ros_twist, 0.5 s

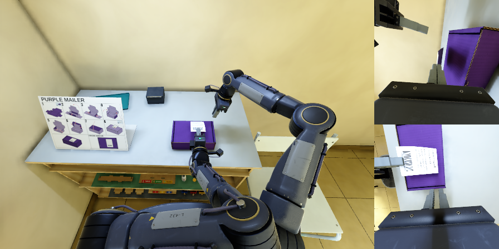R 592 -149 169, 0 21 -98, 100 -2 0, 11. L 501 -59 139, 98 -1 -18, -18 0 -98, 0. Base. Head 0 50. Camera 50 -2 741, 64 0 -77, 0 -100 0

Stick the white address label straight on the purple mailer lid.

right_twist: {linear: {x: 0.000, y: 0.000, z: 0.000}, angular: {x: 0.00, y: 0.00, z: 0.00}}
right_gripper: {position: 0.011}
left_twist: {linear: {x: 0.001, y: 0.000, z: 0.003}, angular: {x: 0.00, y: 0.00, z: 0.00}}
left_gripper: {position: 0.000}
cmd_vel: {linear: {x: 0.000, y: 0.000}, angular: {z: 0.000}}
head: {pan: 0.00, tilt: 0.00}
